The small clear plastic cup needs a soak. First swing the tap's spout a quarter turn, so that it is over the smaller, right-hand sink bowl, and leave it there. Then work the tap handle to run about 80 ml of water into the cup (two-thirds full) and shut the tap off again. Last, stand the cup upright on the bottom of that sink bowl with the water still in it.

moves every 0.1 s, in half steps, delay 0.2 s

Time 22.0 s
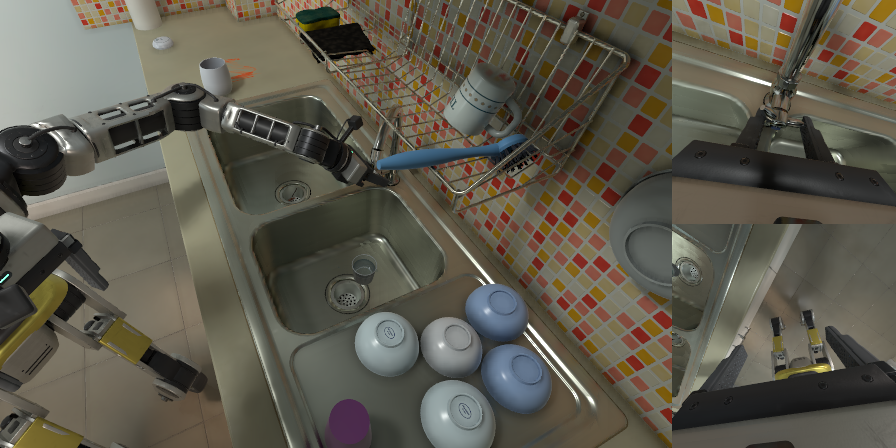C550 R422595291500600500467500406110e385551230 L522653417571564529544491411048e415609423

hold
hold
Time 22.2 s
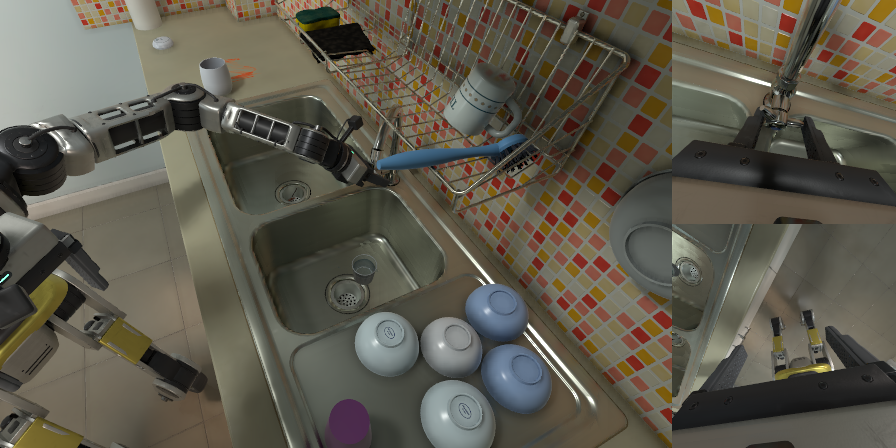C550 R422595290500600500467500406110e385551230 L523652417571564529544493410078e415609423

L496500500
L482486494498500500500
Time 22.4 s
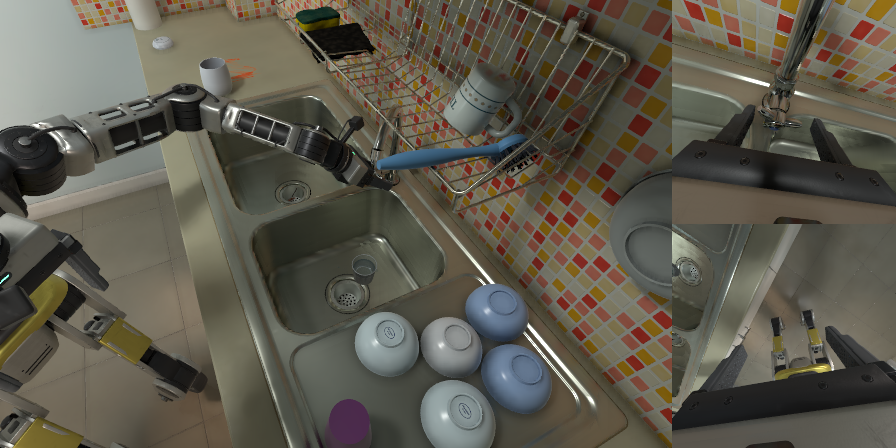C550 R422595291500600500467500406110e385551230 L523653417571564530544494410078e416609422

L466470487494500498507
L455466471492500500500
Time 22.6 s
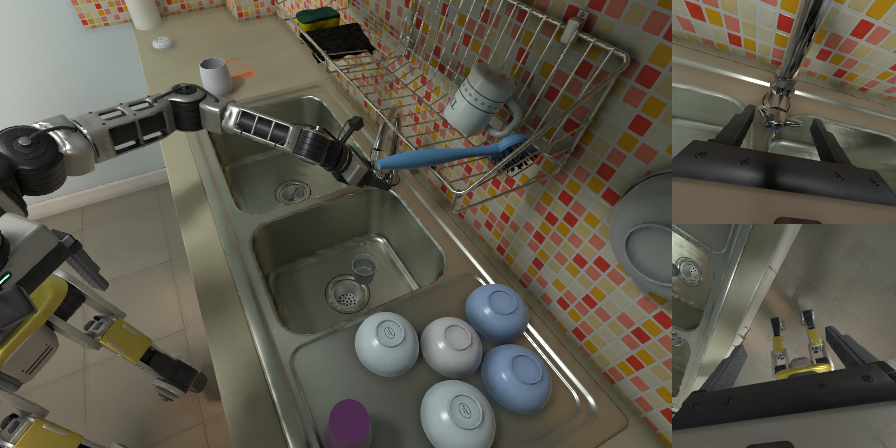C550 R422595290500600500467500406110e385551230 L521651416571564530544493410078e414608423

L453476453494500502500
L464496431498500508500
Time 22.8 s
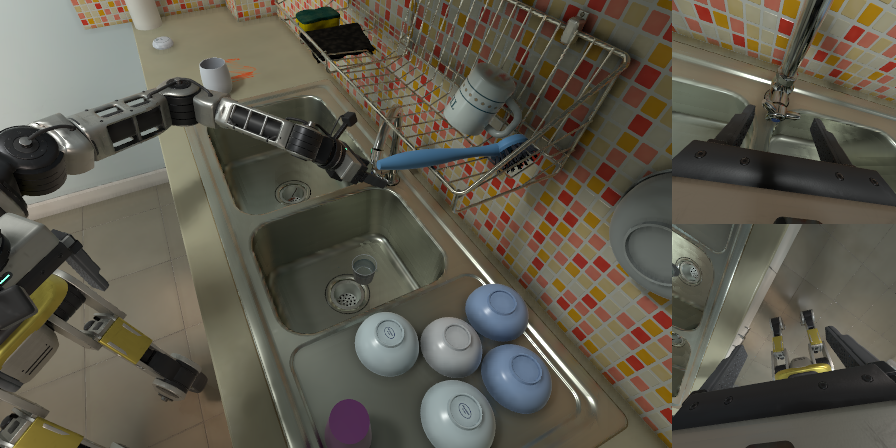C550 R422595291500600500467500406110e385551230 L517647414571564528544490411078e411606426

L474516415502500514500
L482532407504502518500e541522467
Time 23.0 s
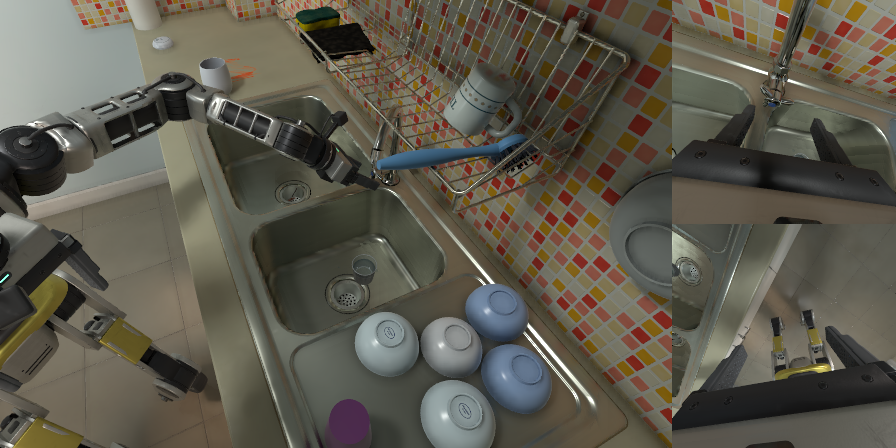C550 R422595290500600500467500406110e385551230 L512646407570566527544490411085e411606426

L484544412504502518500e545522461
L486560422502500518500
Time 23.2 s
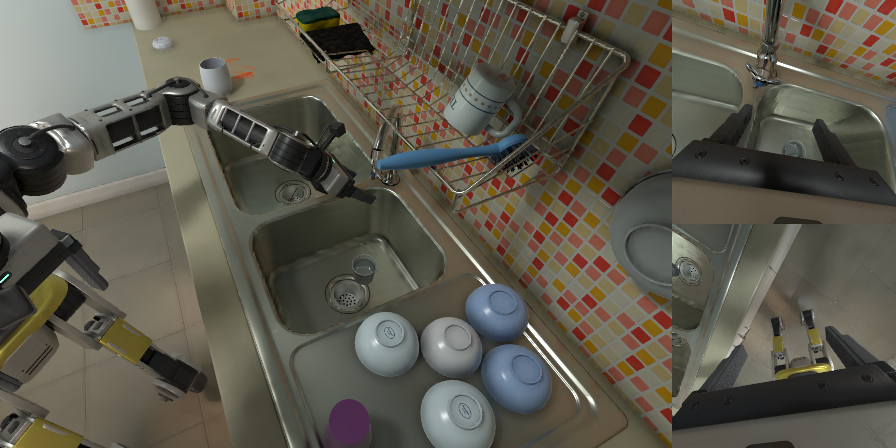C550 R422595291500600500467500406110e385551230 L510650397566570528544494410085e415608423

L490576434500500518500
L495588452496500516500
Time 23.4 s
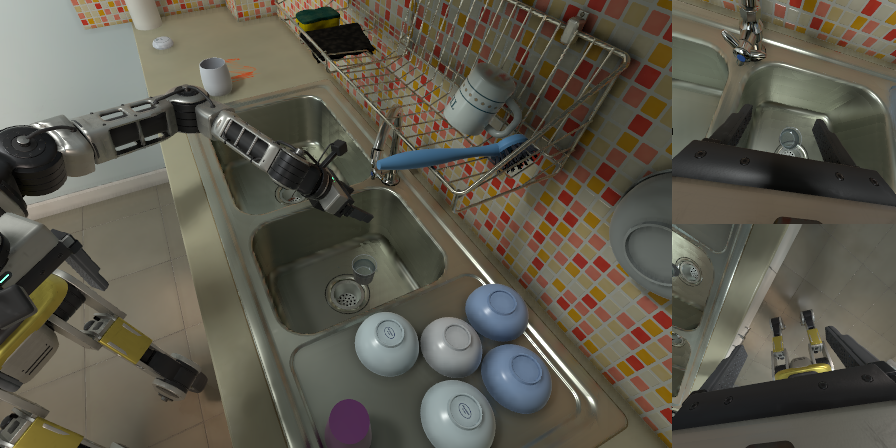C550 R422595290500600500467500406110e385551230 L509656389561574528544498410085e420611419

L497594464494500514500
L499598472494500514500
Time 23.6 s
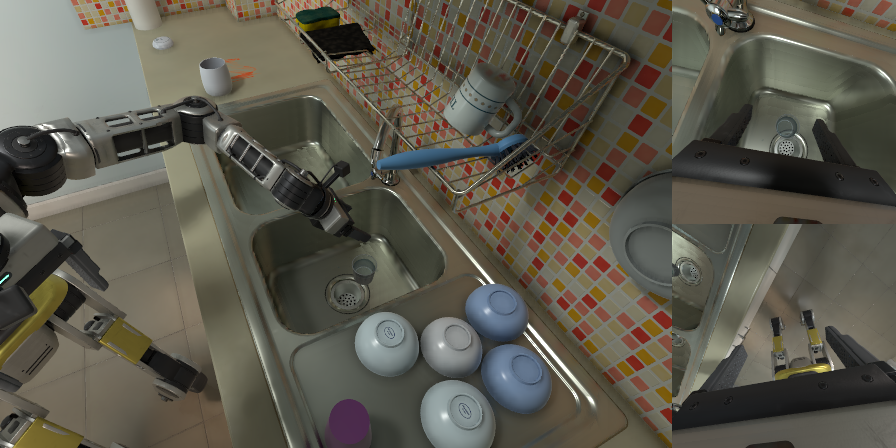C550 R422595290500600500467500406110e385551230 L508665383556578527544499410085e423615415

L499594476494502512500
L501576480496502510500
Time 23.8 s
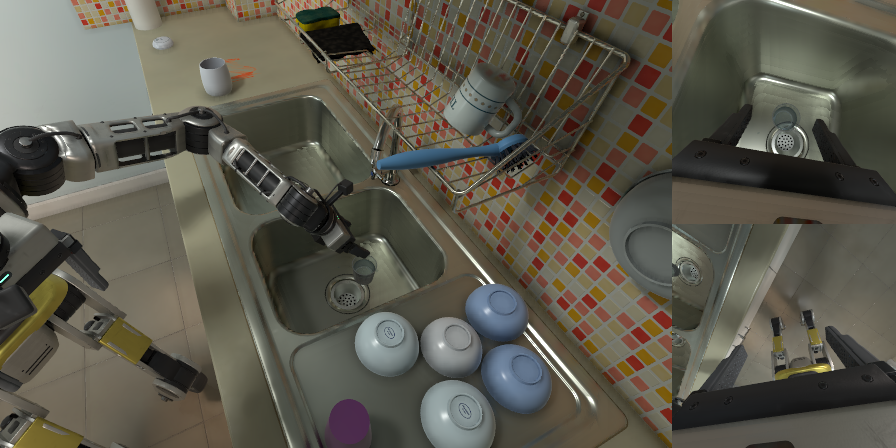C550 R422595291500600500467500406110e385551230 L508675380552581525544500410085e424619411

L498556486498500506500e511516478
L498530492498500504500
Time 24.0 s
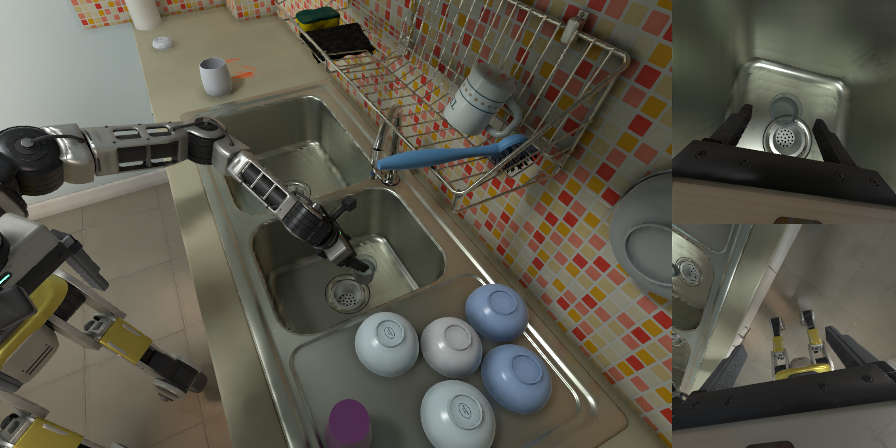C550 R422595291500600500467500406110e385551230 L508684378549584524544500410085e426622408

hold
hold
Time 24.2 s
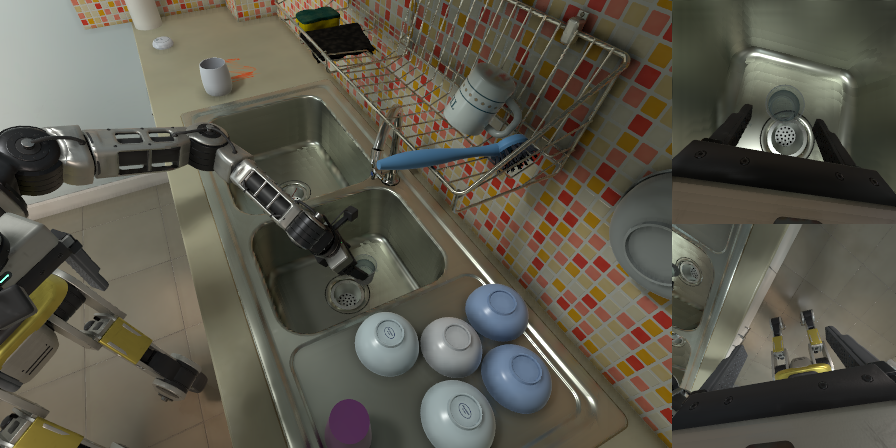C550 R422595290500600500467500406110e385551230 L508688377548585523544500410085e426623407

hold
hold
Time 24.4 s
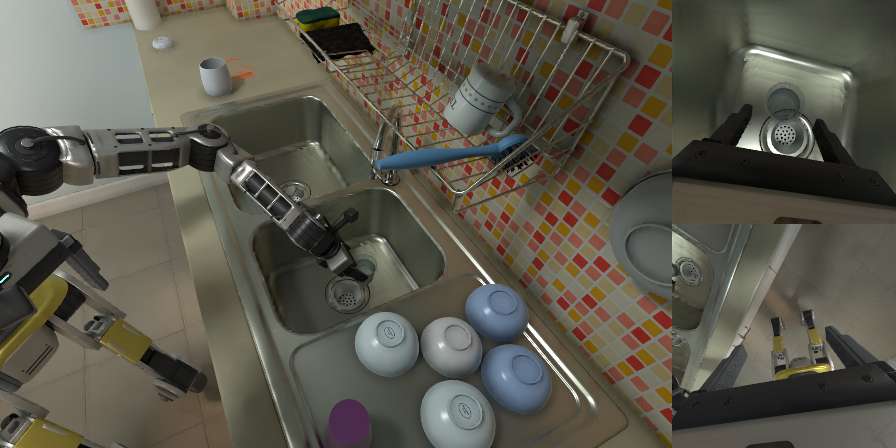C550 R422595291500600500467500406110e385551230 L508688377548585523544500410085e426623407

L510518504
L522540511
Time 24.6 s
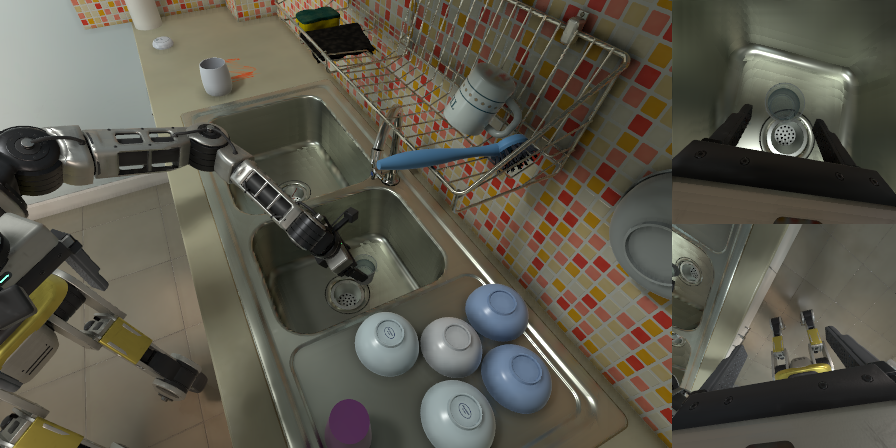C550 R422595290500600500467500406110e385551230 L508688377548585523544500410085e426623407

L528556513
L528558513
